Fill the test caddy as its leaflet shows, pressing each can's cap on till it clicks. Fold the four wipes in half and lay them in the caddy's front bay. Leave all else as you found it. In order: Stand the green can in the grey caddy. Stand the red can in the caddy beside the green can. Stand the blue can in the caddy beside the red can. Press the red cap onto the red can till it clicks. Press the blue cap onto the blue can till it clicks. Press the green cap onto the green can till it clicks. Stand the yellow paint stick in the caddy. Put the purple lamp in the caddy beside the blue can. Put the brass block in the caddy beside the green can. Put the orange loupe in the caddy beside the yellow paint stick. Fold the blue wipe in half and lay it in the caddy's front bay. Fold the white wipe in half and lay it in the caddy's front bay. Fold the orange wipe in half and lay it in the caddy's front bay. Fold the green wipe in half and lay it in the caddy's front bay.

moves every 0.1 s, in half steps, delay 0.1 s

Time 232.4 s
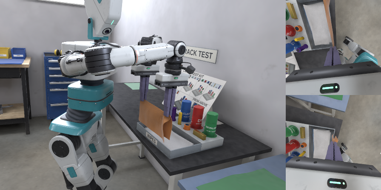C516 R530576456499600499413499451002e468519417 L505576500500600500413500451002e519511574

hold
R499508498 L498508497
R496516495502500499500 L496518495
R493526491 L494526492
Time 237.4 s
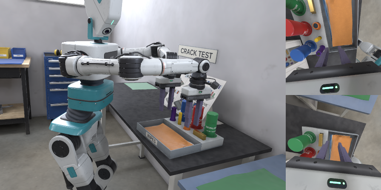C516 R560588470499600500412499452040e492524442 L536587515500600500412500452040e524518590

R492456509500510500500e493472501 L509456518500510500500
R488466514500514500500 L514466527500516500500
R488476520500520500500 L518476532500520500500
R486480521500522500503 L520482535500522500504
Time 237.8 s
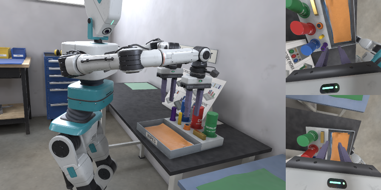C516 R558579473500600500408500461040e491519442 L538578520500600500408500461040e524515594

R485482522500522500500 L523482535500522500500
R484482525500522500504 L523482535500522500505
R483482526500522500500 L523482535501522502500
R483484526501522502506 L522482534501522502500
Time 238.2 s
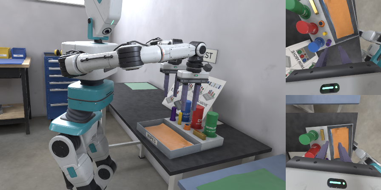C516 R555574478500600500403500477045e490516442 L543574528500600500403500477045e524515601

R481484525501522502500 L520482532500522500500
R483482526500522500500 L523482533500522500500
R482480529500522500500 L523482533502522499500
R484482531500522500500 L523482530502522499504
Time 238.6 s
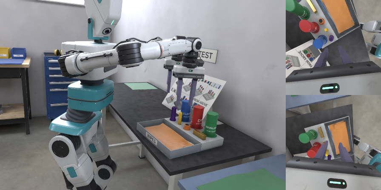C516 R551570484500600500400500494046e489514442 L548570535499600500400499494045e523514606

R484482531500522500500 L522484528500522500500
R484482531501522502503 L522484528500522500500
R484484528501520502500 L520484525500520500500
R486488524500518500500 L516486520500516500500
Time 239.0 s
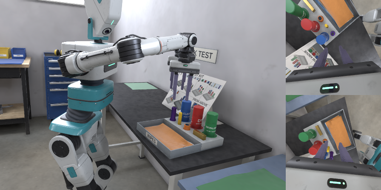C516 R547567491500600500401500511046e490511444 L553567541500600500401500511049e523514609

R489490519500514500500 L512490516500512500500
R493492513500508500500 L510492510500510500500
R498496507 L507496505
hold
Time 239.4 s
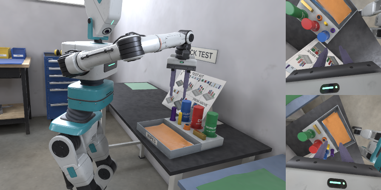C516 R545564494500600500402500520049e490510445 L555564544499600499402500520049e523514610

hold
hold
B498500498
B494500494
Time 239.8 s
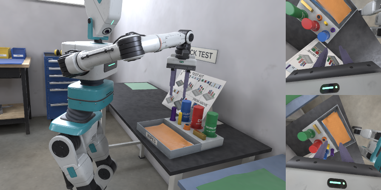C516 R545565494500600500402500520049e489510445 L555564544499600500402500520049e523514610

B487500488
B480500481
B473501475
R497500500500502500500 B467501469
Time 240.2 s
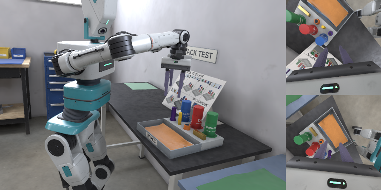C516 R534565489500600500403500525049e476510444 L547564539499600500403499526049e518514606

R497500500 L499500498 B462501463
B457502457
R499498498 B451502452
L498498501 B446502448
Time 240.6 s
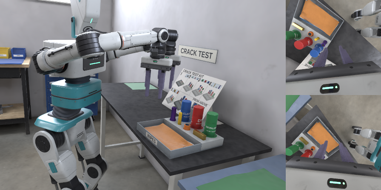C516 R508565480499600500408499538049e445510443 L528565528499600500407499538049e507514598

R497498500 B442503445
B439504441
L500500500 B435504437
B433504435
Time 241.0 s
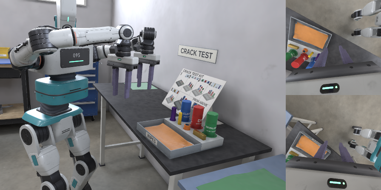C516 R470565474500600500416500554049e400510448 L498564517499600500416499554049e490513590

B431504433
B430505432
B429505431
B429504431
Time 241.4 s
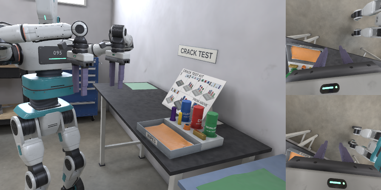C516 R425565476500600500429500571049e352510465 L461564512499600500429499570049e469513585

B429504431
B431504432
B433504435
B435504437
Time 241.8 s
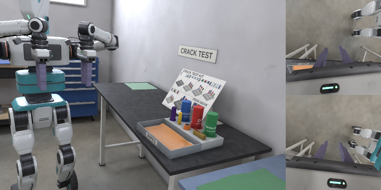C516 R381565486500600500446500584049e308510491 L424564514500600500445500584049e448513584

B438504440
B442503443
B446503448
B450502452
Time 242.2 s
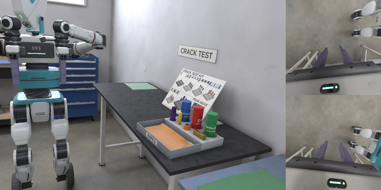C516 R347565502500600500461500592049e276510520 L395564522500600500461500592049e430513587

B455502457
R502500499 B461501462
L503502500 B467501468
L503502500500500500500 B473501474
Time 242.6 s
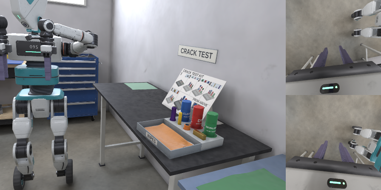C516 R326564517500600500473500596049e257510543 L376564531500600500472500596049e418513590

B480500480
R503500500 L502500499 B486500486
B493500493
B498500499
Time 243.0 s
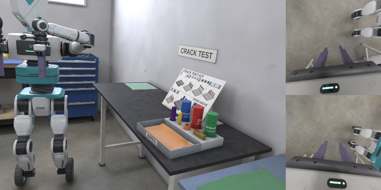C516 R319564523500600500477500597049e251510552 L369564535500600500476500597049e414513592

B500500506
B500500512
L501500502 B500500518
B500500524
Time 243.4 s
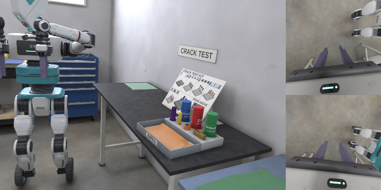C516 R323564523500600500474500596049e255510550 L373564537500600500473500596049e416513596

R503502500500498500500 B500500531
B500500536
R503500500 L501500502 B500500542
B499500547
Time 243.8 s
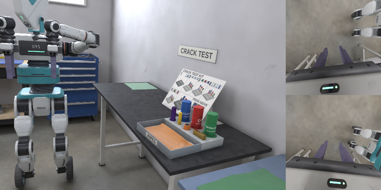C516 R338565525500600500462500593049e266510544 L385564544500600500463500593049e422514608

B499500552
L501500502 B500500557
B500500561
B500500565
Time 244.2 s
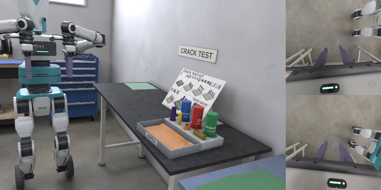C516 R359565532500600500447499585049e286510538 L403565559500600500447500585049e428514628

B500500569
B500500573
B500500576
B500500578
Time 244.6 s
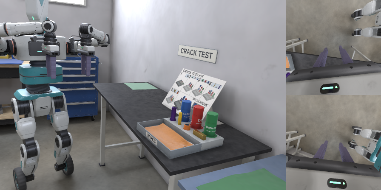C516 R385565546499600500430499571049e311510536 L421565582500600500430500571049e430514655

R501500502 B500500580
B500500581
L501500502 B500500582
B500500583
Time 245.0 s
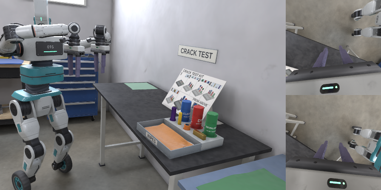C516 R409565567499600500414499551049e340510540 L435565611500600500414500551049e426514684

B500500584
B500500584
B500500583
B500500581
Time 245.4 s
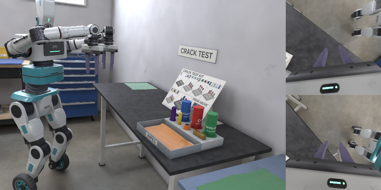C516 R427565596499600500404499527049e368510551 L441565645500600500404500528049e413514713

B500500579
B500500578
B500500575
B500500572
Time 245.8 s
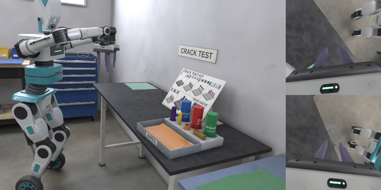C516 R437565625499600500400499504049e390510568 L439565676500600500400500504049e396514736

B500500569
B500500565
B500500560
B500500556
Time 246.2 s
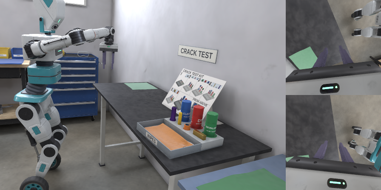C516 R440565651500600500401499483049e406510586 L431565702500600500401500484049e377514751

R500500497 L500498497 B500500552
B500500546
B500500541
B500500535
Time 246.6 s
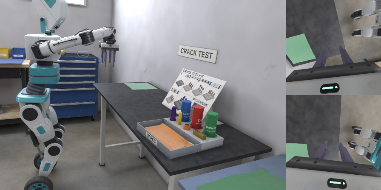C516 R439565670500600500405500469049e414510600 L423564718500600500405500469049e362513760

B500500529
B500500523
B500500518
R500500497 L502500499 B500500512
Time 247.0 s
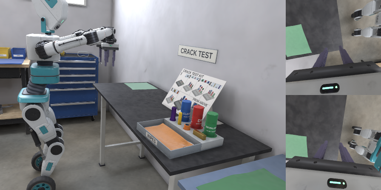C516 R437565679500600500407500462049e418510608 L417564727500600500407500462049e354513763

hold
B507500501
B520500500
R504502502 B536500500
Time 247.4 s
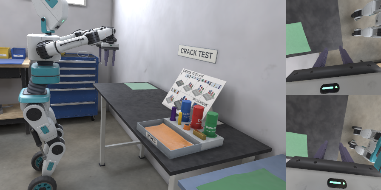C516 R439564681500600500408500461049e422510610 L419564729500600500408500462049e356513765

L507506502 B548500501
B553500501
B551500501
B543500501
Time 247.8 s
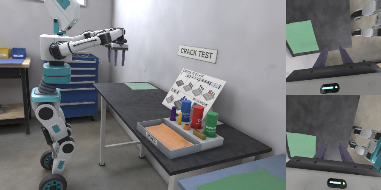C516 R461565690500600500408500461049e442510619 L441565738500600500408500461049e376514773

B530500500
B514500500
hold
hold
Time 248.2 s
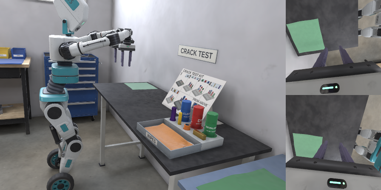C516 R468565694499600500408499461049e450510622 L448565741499600500408499461049e384514776

L497498500 B500500500
B503500500
B505500500
B506500500
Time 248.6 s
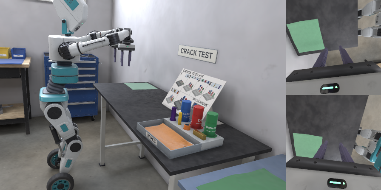C516 R469565694500600500408500461049e450510622 L449564741500600500408500461049e385513777

B506500500
B507500500
B507500500
B508500500
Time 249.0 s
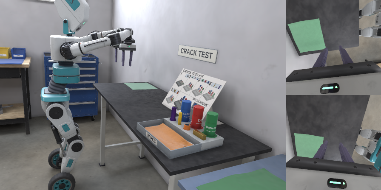C516 R471565695500600500408500461049e453510623 L451564742500600500408500461049e387513778

B508500500
B509500500
B509500500
B510500500
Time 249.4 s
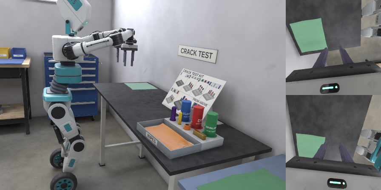C516 R475565696500600500408500461049e457510625 L455564744500600500408500461049e391513779

B510500501
B510500501
B511500500
B511500500
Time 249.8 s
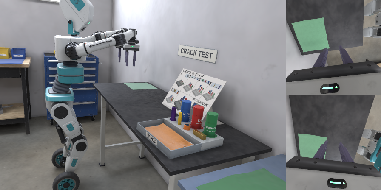C516 R479565698500600500408500461049e461510627 L459564746500600500408500461049e395513781

B511500500
B510500500
B510500500
B510500500
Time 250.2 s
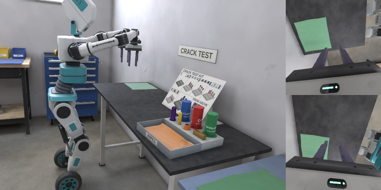C516 R483565700500600500408500461049e465510629 L463564748500600500408500461049e399513783

B510500500
B509500500
B509500500
B509500500
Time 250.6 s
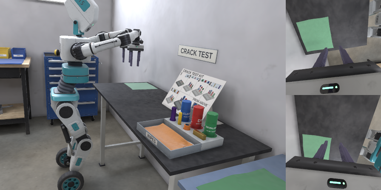C516 R487565702500600500408500461049e469510630 L467564749500600500408500461049e403513785

B508500500
B507500500
B506500500
B505500501
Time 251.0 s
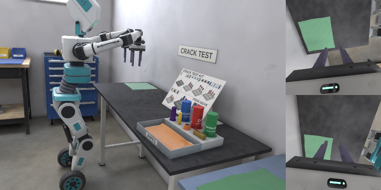C516 R490565703500600500408500461049e472510632 L470564750500600500408500461049e406513786

B505500501
B504500500
B503500499
B502500500
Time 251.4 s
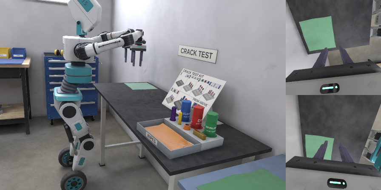C516 R492565704500600500408500461049e474510632 L472564751500600500408500461049e408513787

hold
hold
hold
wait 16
B500500506
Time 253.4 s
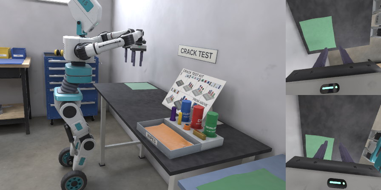C516 R492565704500600500408500461049e474510632 L472564751500600500408500461049e408513787

B500500519
B500500528
R498500504 L498500504 B500500525
B500500512
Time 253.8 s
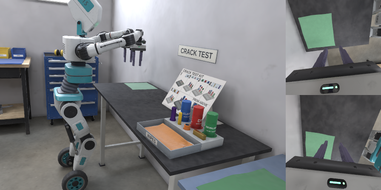C516 R490565712500600500411500455049e477510640 L467564758500600500410500456049e400513790

R502500496 L502500496
hold
hold
hold
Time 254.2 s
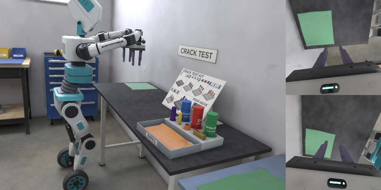C516 R490565713500600500411500454049e477510640 L466564758500600500411500455049e400514789

hold
hold
R507512502 L508512504
R515526509 L515526509
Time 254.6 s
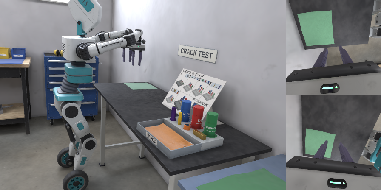C516 R490565713500600500411500454049e477510640 L466565759500600500411500455049e400514789

R521540514500502500500 L524540514500502500500
R526550517 L529550518
R530558519500502500500 L533558520500502500500
R533560520500502500500 L537562522
